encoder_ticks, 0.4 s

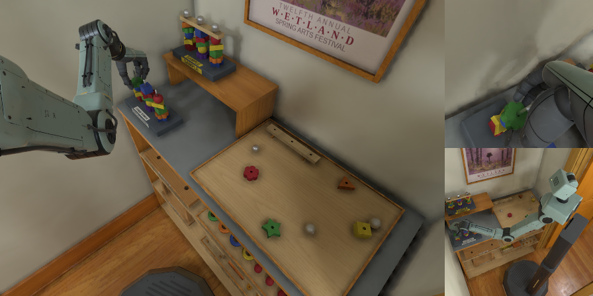R joints -34 29 78 -18 -75 30, 671 350 126, 0 0 -100, 100 7 0, 53, tips 19 20 148, 31 92 150, 8 93 150, -13 49 78. Torso joints 833. Base. Camera 55 -283 678, 59 25 -76, 39 -92 0
1657,2382,2933,1839,1194,2393,53,19,20,148,31,92,150,8,93,150,-13,49,78,833,0,0,2048

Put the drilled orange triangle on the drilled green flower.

1663,2399,3021,1839,1094,2370,53,19,21,148,30,92,150,8,93,150,-13,48,80,833,0,0,2048
